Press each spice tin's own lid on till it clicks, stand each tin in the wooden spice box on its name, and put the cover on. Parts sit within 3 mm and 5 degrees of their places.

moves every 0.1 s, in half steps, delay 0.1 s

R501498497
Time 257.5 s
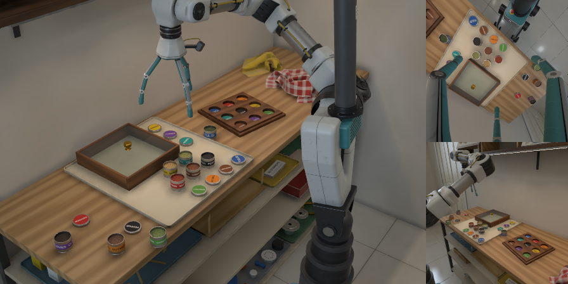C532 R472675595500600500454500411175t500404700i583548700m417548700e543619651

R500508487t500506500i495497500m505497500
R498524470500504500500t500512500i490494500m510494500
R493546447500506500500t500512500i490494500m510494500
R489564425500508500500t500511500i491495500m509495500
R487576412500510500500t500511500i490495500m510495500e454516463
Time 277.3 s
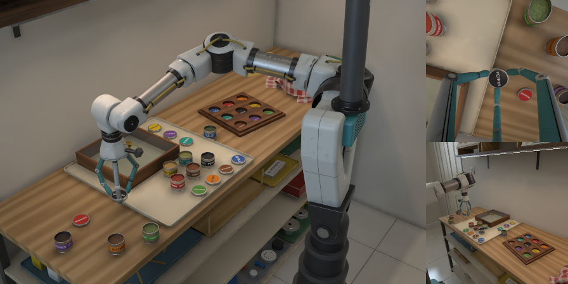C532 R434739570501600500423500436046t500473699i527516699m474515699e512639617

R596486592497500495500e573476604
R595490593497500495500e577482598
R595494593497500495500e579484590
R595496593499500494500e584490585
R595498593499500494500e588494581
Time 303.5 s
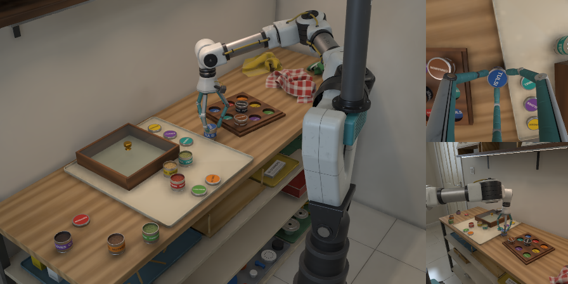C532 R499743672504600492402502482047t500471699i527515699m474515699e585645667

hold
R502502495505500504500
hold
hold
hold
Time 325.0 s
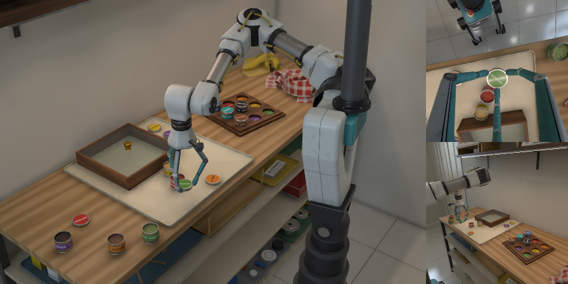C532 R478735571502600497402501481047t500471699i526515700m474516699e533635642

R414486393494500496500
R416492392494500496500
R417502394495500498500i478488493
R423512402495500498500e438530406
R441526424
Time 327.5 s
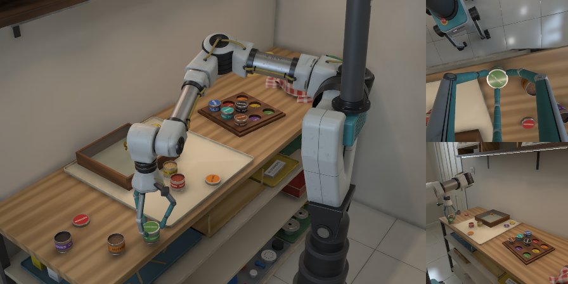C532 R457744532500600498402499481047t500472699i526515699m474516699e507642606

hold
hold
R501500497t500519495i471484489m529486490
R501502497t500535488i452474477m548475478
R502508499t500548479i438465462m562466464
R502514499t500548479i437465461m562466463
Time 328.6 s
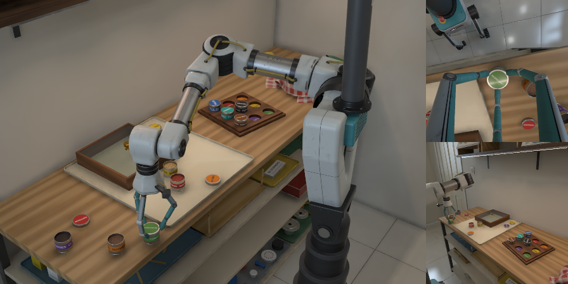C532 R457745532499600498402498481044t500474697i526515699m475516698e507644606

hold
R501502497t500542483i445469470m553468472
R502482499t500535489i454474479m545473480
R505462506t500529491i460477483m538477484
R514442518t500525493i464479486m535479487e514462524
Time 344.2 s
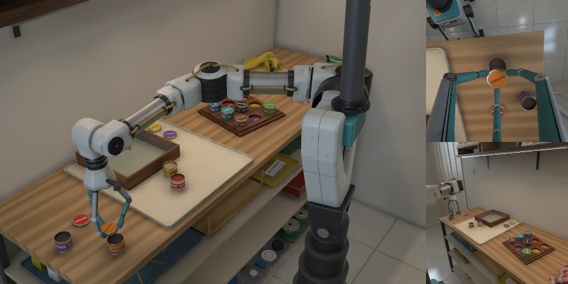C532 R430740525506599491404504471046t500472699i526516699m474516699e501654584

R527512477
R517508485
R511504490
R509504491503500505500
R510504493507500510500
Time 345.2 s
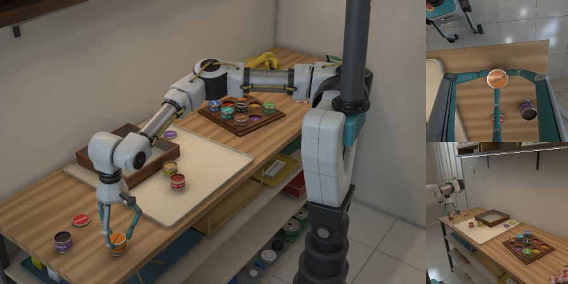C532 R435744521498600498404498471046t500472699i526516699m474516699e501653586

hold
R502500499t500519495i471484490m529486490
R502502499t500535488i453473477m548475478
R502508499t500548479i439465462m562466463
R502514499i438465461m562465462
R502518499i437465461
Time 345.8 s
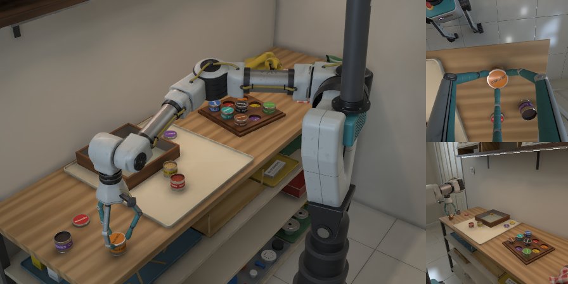C532 R435744521498600498404498471045t500473698i526515699m474516699e501653586

R500522500
R500522500
R499520498t500548479i439464463m560464465
hold
hold
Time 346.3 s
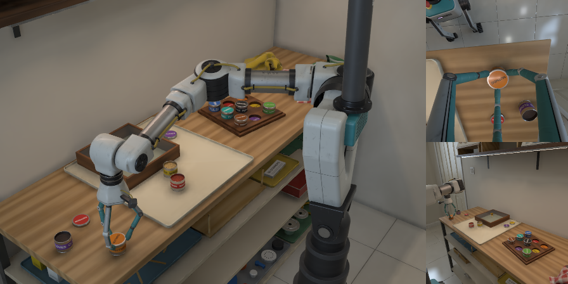C532 R435745521498600498404497471044t500474697i526515699m475516698e501654585

R500502500t500542484i445469471m553468473
R502484499t500534489i454474479m545474480e502484504
R504462507t500529491i460477483m538477484
R509440518t500525493i464479486m535479487
R523426545t500523494i468481488m532481488
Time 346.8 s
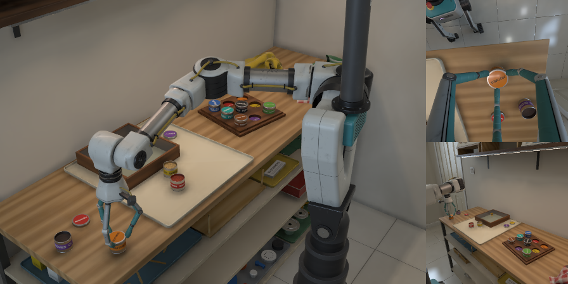C532 R435742522498600498404498471045t500473697i526515699m474515699e501652586

R535428574t500522494i470482489m530483489
R546440600t500521495i472483490m529484490e533454609
R554454614t500520495i473484491m528485491e545458619
R559468620t500519495i474484491m527485491
R557480621t500519495i475485491m526486491
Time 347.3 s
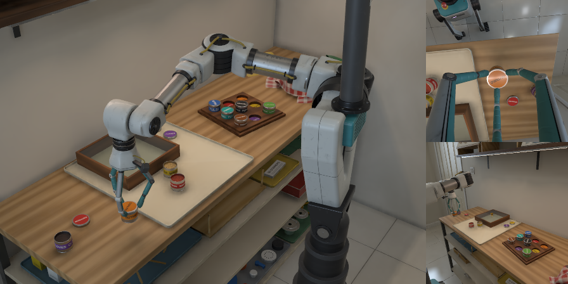C532 R444728544498600498404497471046t500472698i526515699m474515699e509640611

R558488623m525486492
R555494622i475485492e569490604
R558496623t500518496m524486492
R557498621i476486492
R557500621
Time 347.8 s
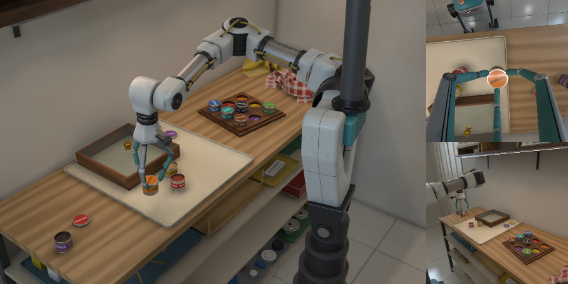C532 R456727569498600498404497471046t500472698i526514699m474515699e521638631

R557498621e587500583
R557498621e591498577
R557496621e594496571
R557498621
R555498622
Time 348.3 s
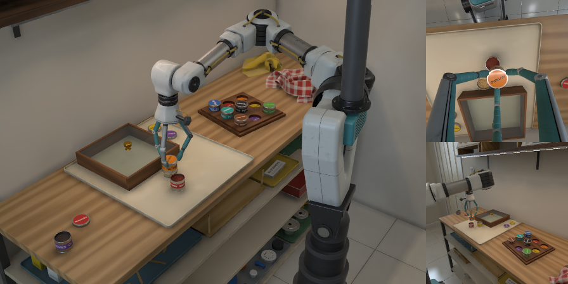C532 R469727599498600497404497471046t500472698i526515699m474515699e546638652

R555498622
R557498621e598506547
R557498621e597508540
R557498621e596504534
R555496622
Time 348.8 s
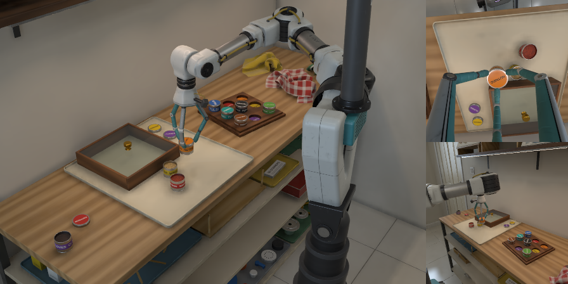C532 R480727624498600497404497471046t500472698i526515699m474515699e563640661

R555496622
R557498621
R557498621
R558498623e573508510
R557496621
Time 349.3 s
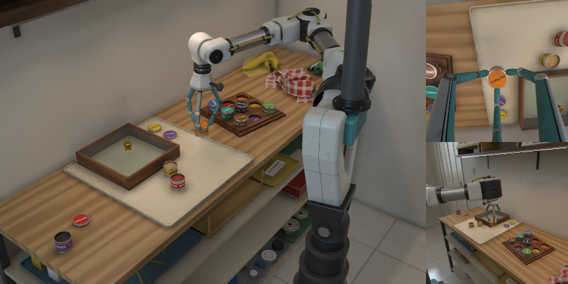C532 R493727652498600497404497471046t500472698i526515699m474515699e583642667

R555496622
R557498621
R555498622
R557496621
R557496621e531504500
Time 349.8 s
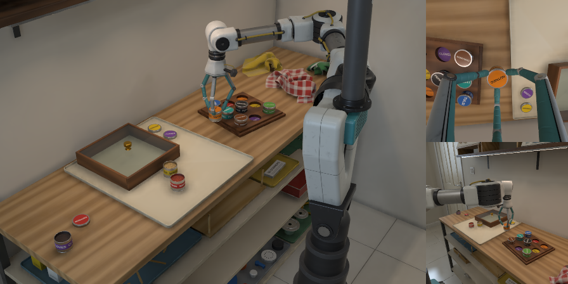C532 R506727683498600497404498471046t500472698i526515699m474515699e598645668

R557496621e518500500
R555496622
R555496622
R557496621t500519495i477485492m523486493
R557498621
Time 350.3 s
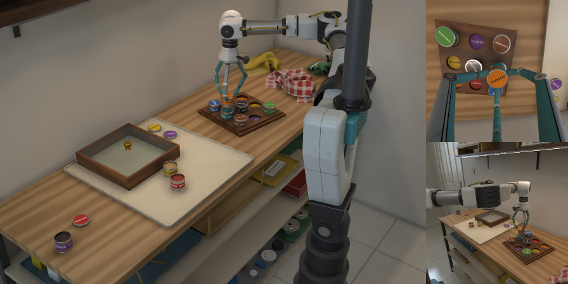C532 R519727711498600497404497471046t500472698i526514699m474515699e601646668

R557500621e467504501
R556506619e451502500
R554518614
R548530603
R535542574
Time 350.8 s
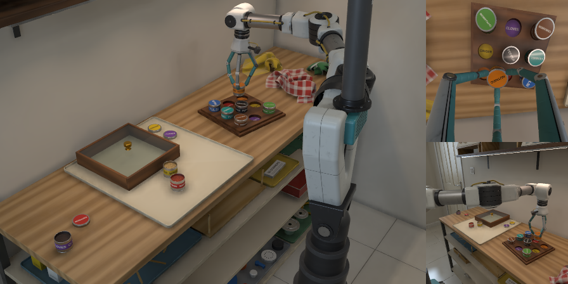C532 R531731738498600497404497471046t500472698i526514699m474515699e591647668

R523546545
R514532518
hold
hold
hold
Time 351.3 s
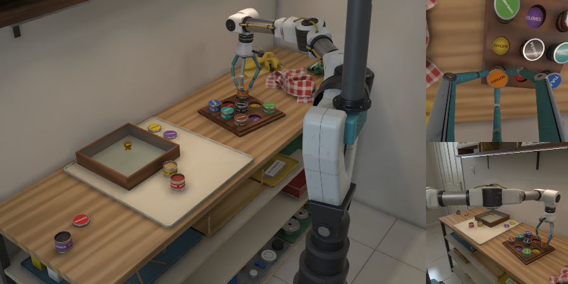C532 R534738744498600498404498471046t500472698i526514699m474515699e584651667

hold
hold
R501494493
R501494488
hold
hold
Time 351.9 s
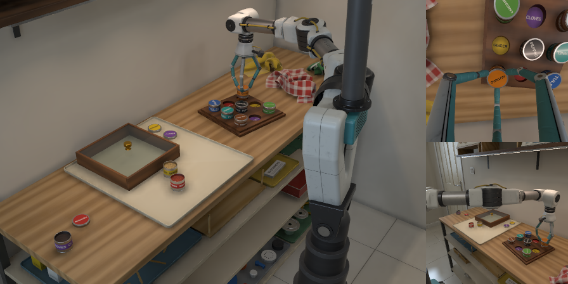C532 R533737744498600498404498470046t500472698i526514699m474515699e586651667

hold
Rm522485493
hold
hold
R502500495
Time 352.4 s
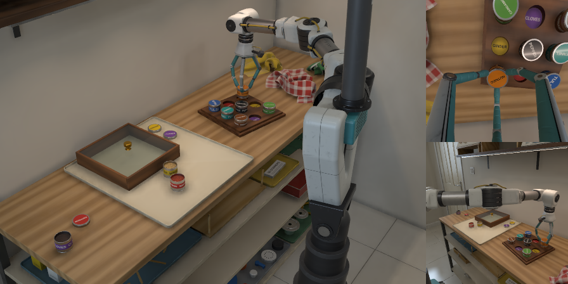C532 R533737744498600498404498471046t500472698i526514699m474515699e586651667

R500506496503500501500
R500512496
R502514495
R502516495
R502516495
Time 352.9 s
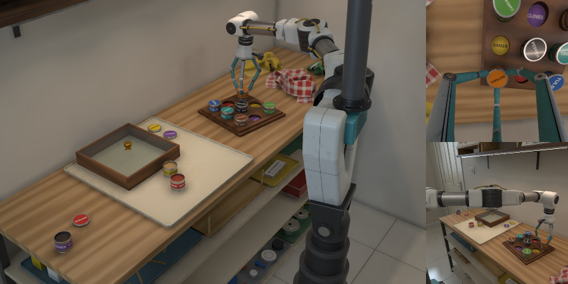C532 R533741744498600499404498471046t500472698i526514699m474515699e586652667

hold
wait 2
Rt500518495i478486493m522486493
Rt500509498i489493497m511493497
R502492495t500499500i500500501m500500501
Ri501500500m499500500
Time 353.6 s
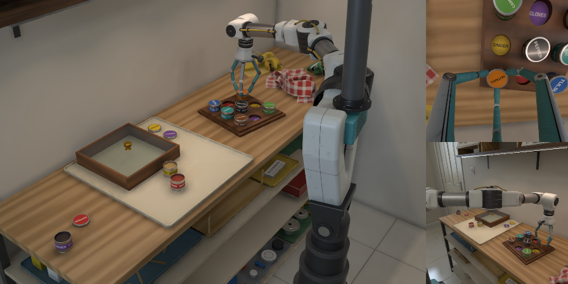C532 R533742744498600499404498471048t500471698i527515700m473515699e586653667

R501488493t500499500i501501500m499501500
R501480493t500499500i501501499m498501499
R502468495t500497500i502501500m497501500
R502456495t500490501i508505500m493504500
R502452495
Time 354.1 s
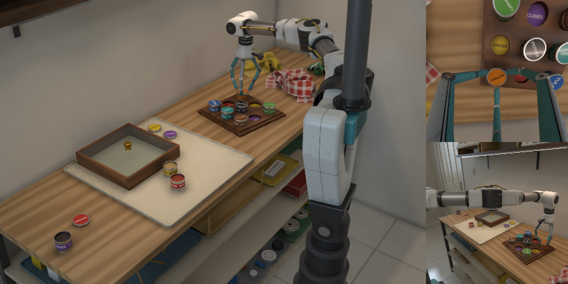C532 R533739744498600499404498471054t500468698i529516700m470517699e586652667

R504462494
Rt500498500
Rt500499500
hold
hold
B503503500
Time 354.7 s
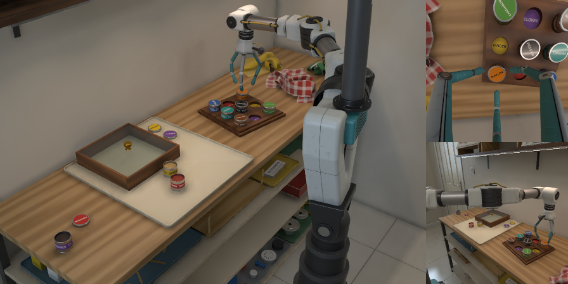C532 R533734744498600499404498471069t500459699i536520700m465520699e588650667

B510511500
B520523500
B529534499
R495488485 B535540499
B536541500
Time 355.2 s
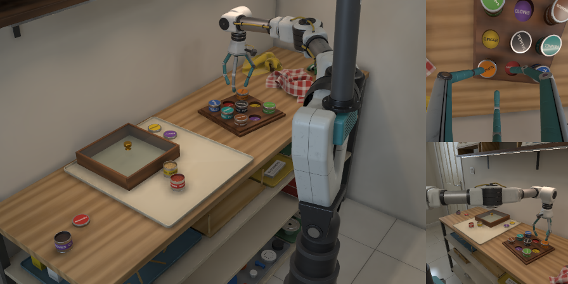C532 R520734739498600499404497471069t500459699i536520700m465520699e572649661

R503494489 B533536500
B526528500
B517517500
hold
hold
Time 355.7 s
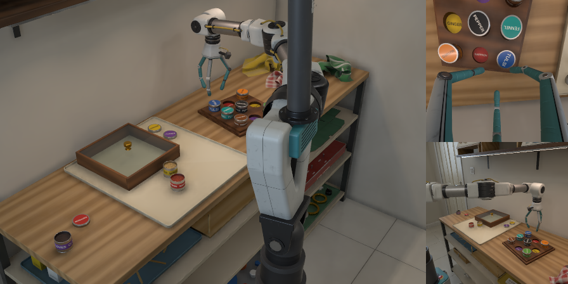C532 R500733730499600500404499471069t500459699i536520700m465520699e555650655

R507502505
hold
hold
hold
hold
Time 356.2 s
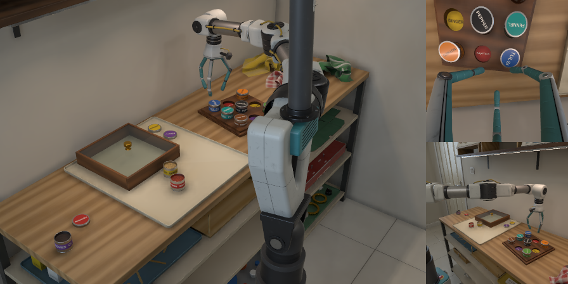C532 R501734732498600499404498471069t500459699i536520700m465520699e555650655

hold
hold
hold
R485496479500504500500
R463496463500508500500
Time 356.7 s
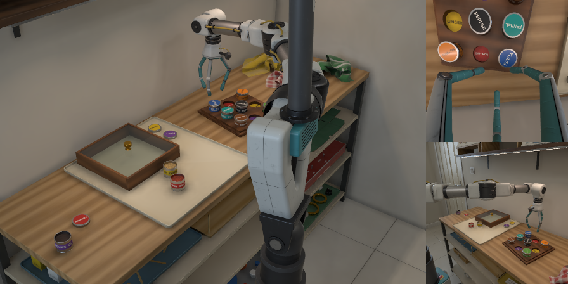C532 R501734731498600499404498471069t500459699i536520700m465520699e555650655

R437496442502512499500
R422496430502516499500
R409496418500518500500
R405496414500520500500e462494497
R404496412499520498500e453490492
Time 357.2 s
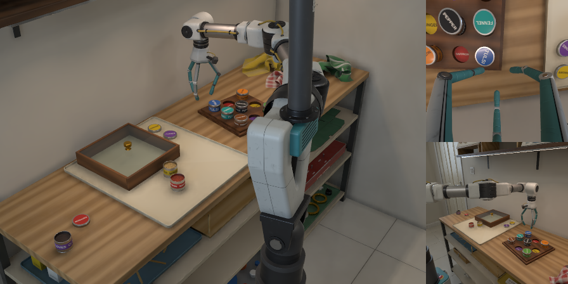C532 R487734720498600500402498480069t500459699i536520700m465520699e554649655

R402496413499520498500
R402500413500520500500
R402504413500520500500
R403510415500520500500
R405518416500520500500e428508483
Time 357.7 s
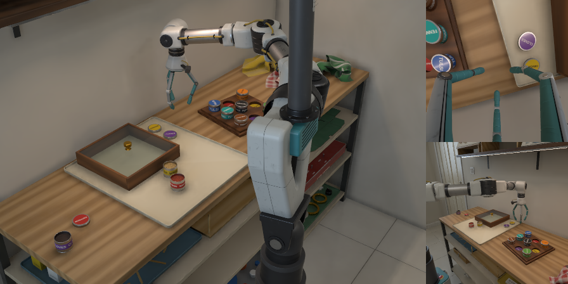C532 R465734702499600500400499495069t500459699i536520700m465520699e544648654

R414534423500520500500e429512480
R424546431500516500500
R448552450500512500500
R469550471
R489532488
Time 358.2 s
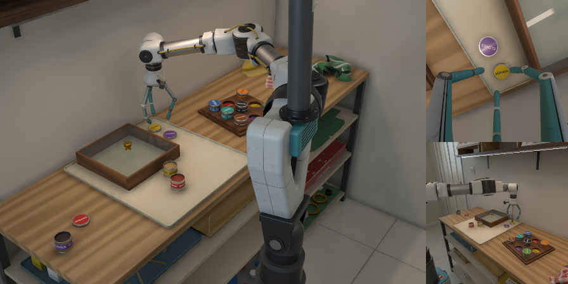C532 R447742686500600500400500509069t500459699i536520700m465520699e530651650

R497514495
hold
hold
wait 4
R502496499
hold
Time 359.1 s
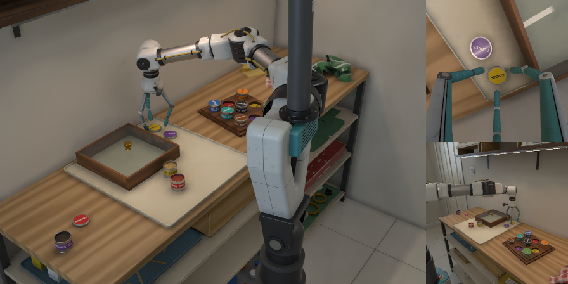C532 R445747685500600500400500510069t500459699i536520700m465520699e528653649

hold
hold
R500510496t500503500i497499500m502499500
R500522496t500505500i495498500m504498500
R500524496
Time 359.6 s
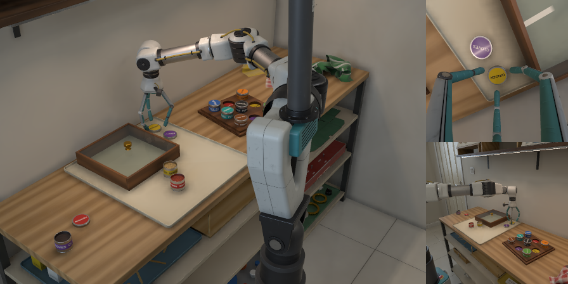C532 R445749685500600500401500510065t500462699i534520700m466519699e528654649

R500516496t500505500i496497500m504498500
R502506495t500505500i496497500m504498500
Rt500505500i496497500m504498500
Rt500505500i495497500m504498500
Rt500505500i495497500m504498500
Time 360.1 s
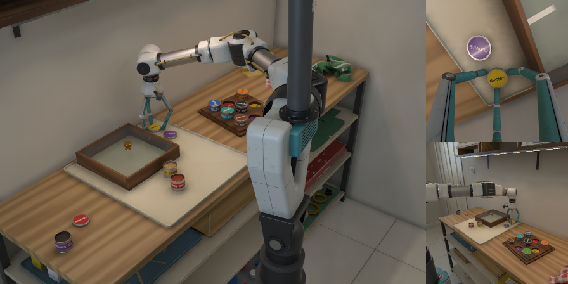C532 R445751685500600500400500510052t500469699i528516700m471517699e528655649

Rt500499500i499500500m504498500
R503494496t500505499i492496498m507496499
R503476492500502500500t500512497i484491495m515491496
R506452481500504500500t500518495i478487493m520488493
R514432457498510501500m521488493e533464512
R525426429498516501500
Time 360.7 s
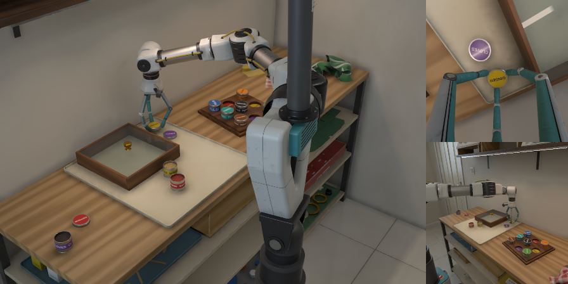C532 R445747683500600500401500512047t500471699i526516699m474515699e529654649

R534436404496522500500t500515496i479486493
R539450388496526500500
R540466381494528501500
R540476376494530501500e550488510
R542484375493530499500e547490508
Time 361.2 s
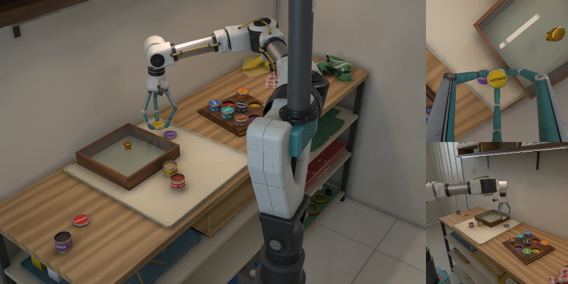C532 R453735661498600497404499529047t500471699i526516699m474515699e543646653

R542488375493530499500e541494506
R542494375493530499500e531498504
R540496376493530499500
R539500379493528499500
R537504387493526499500
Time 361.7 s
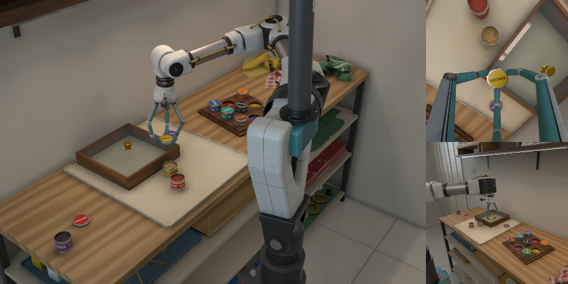C532 R462734631497600493415501552047t500471699i526516699m474515699e553645655

R531516410493520499500
R522522437495514498500
R511520465
R505510484497504499500
Ri480485493m520489494
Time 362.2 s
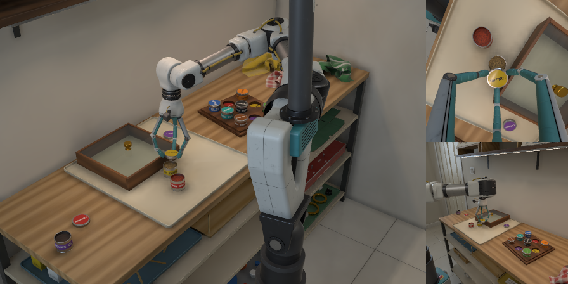C532 R467738618497600490420504560047t500471699i526516699m474515699e554647655

hold
hold
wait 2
R499498498
hold
hold
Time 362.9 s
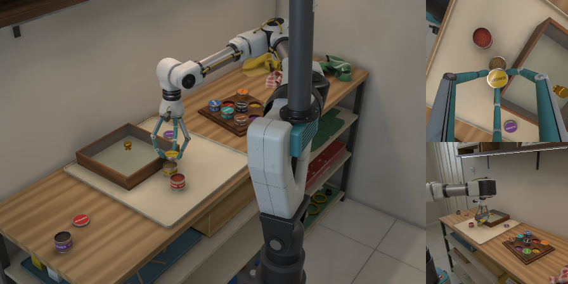C532 R467738618497599490421504561047t500471699i527515699m475516699e554647655

hold
R498506479
R494514462497498499500
R494516458
R496512466i479487494m519488494e483500497
R500508478
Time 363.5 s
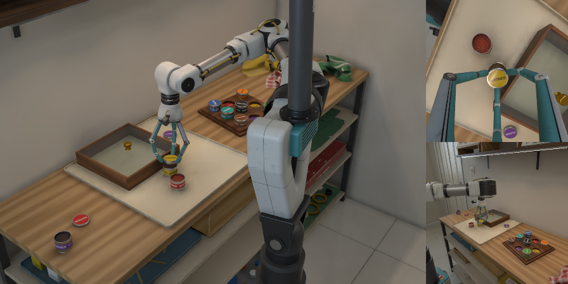C532 R466740614498599489420505560047t500471699i527515699m475516699e551648655

R499504485
R501504488506500499500
R498502487513500498500
R500504487517500498500
R499506489517500498500
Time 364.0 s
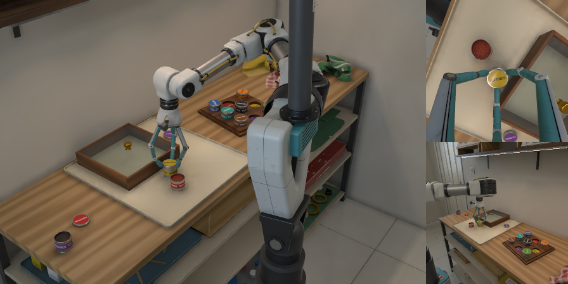C532 R466742610498600491420504560047t500471699i527515699m474515699e547647654

R501506493513500500500
hold
hold
hold
R502500499t500520494i473482490m526484491
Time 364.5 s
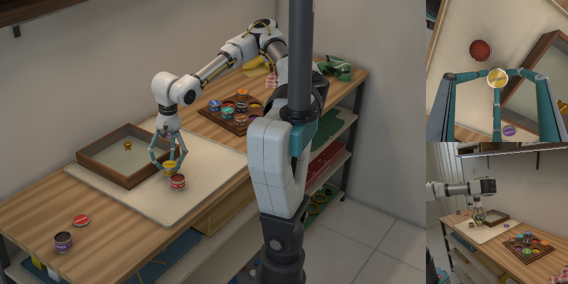C532 R465743610499600500420499560047t500471699i527515699m474515699e544647653

R502502499t500536487i454471478m544473479
R501508497t500549478i439463463m559465464
R501514497t500550478i438463462m559465464
R499518498i439462462
R499522498t500548479
R502522499
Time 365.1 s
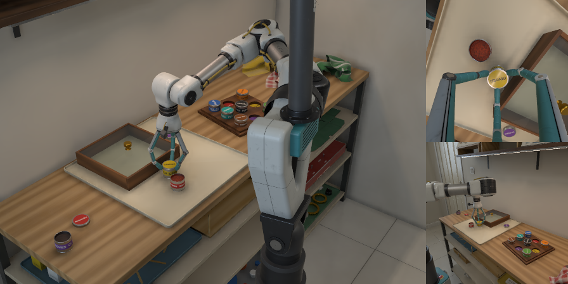C532 R465744610498600500420498560045t500472697i526515698m475514698e543648653

Rt500550479i439465464
hold
hold
R504502498t500544484i446468472m552470473
R504482498t500536488i455473479m544475480
R506460504t500530491i461477484m537479485
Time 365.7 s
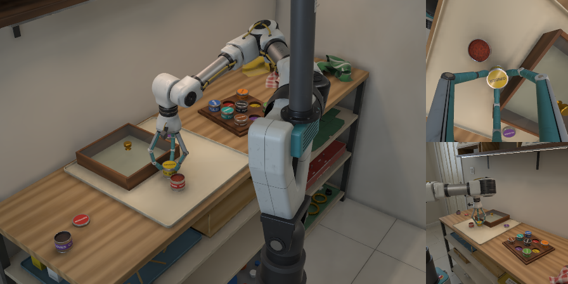C532 R465744610498600500420499560045t500472697i526516698m475514698e544648653

R511438512499502498500t500527493i465479486m533480487
R527424536500506500500t500524494i468480488m531482489e556470508
R544422560500510500500t500523495i470481489m529484490e581474508
R561434584500514500500t500522495i472482490m528485491e603486508
R570446597500514500500t500521495i473483491m527486491e612496504
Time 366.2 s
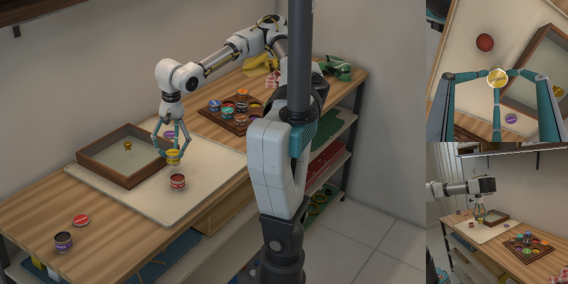C532 R471731618499600500423499563046t500471698i526516699m474514699e557643655

R576464605499516498500i474484491m526486491e612506499
R575474608502516499500t500520495m525486491
R578484609501516497500i475484492m524486492
R578490609502516499500t500519496i475485492
R576492609502518499500
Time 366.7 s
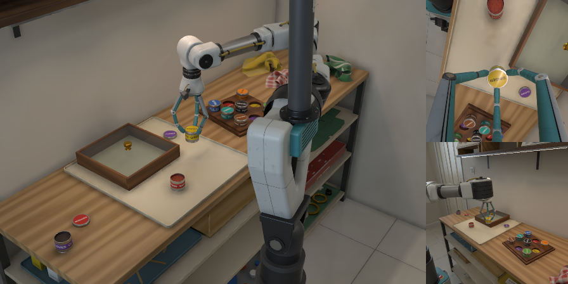C532 R487724642499600500431500572046t500471698i526516699m474515699e581646654

R578496609502518499500
R577496611502516499500t500519495m524487492
R577498611502516499500
R577496611500516500500
R579496610500516500500
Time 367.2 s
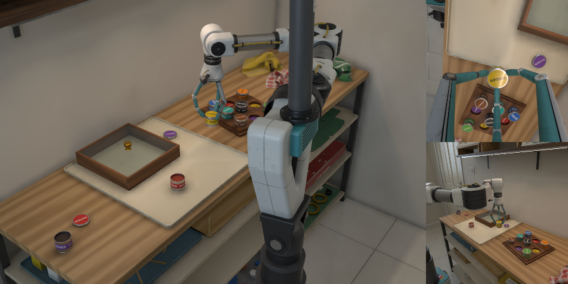C532 R502724665499600500440500580046t500471698i526516699m474515699e594650650

R579496610502516499500
R576498609502518499500
R576498609502518499500
R576496609502516499500
R579498610502516499500
